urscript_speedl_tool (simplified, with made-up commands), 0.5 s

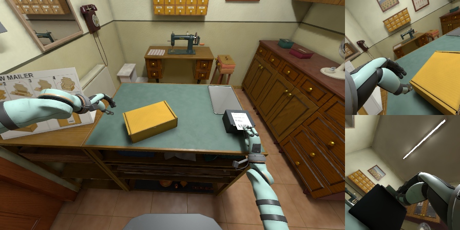R 344 465 360, 5 17 98, 1 -98 17, 0, tips 13 34 104, 19 43 106, 4 43 105. L -261 367 395, 33 92 21, 8 20 -98, 26, tips 13 -20 105, 18 -59 105, 4 -59 105. Base. Head 0 40. Camera 543, 0 71 70, 100 0 0

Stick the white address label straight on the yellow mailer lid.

right: speedl(in_tool([0.000, 0.088, -0.067, 0.00, 0.00, 0.00]), a=5)
right: rq_move(255)
right: set_thumb([0.000, 0.000, 0.000])
right: set_index([0.000, 0.000, 0.000])
right: set_middle([0.000, 0.000, 0.000])
left: speedl(in_tool([0.001, 0.002, -0.001, 0.00, 0.00, 0.00]), a=5)
left: rq_move(171)
left: set_thumb([0.000, 0.000, 0.000])
left: set_index([0.000, 0.000, 0.000])
left: set_middle([0.000, 0.000, 0.000])
set_base([-0.001, 0.000, 0.000])
set_head([0.00, 0.00])
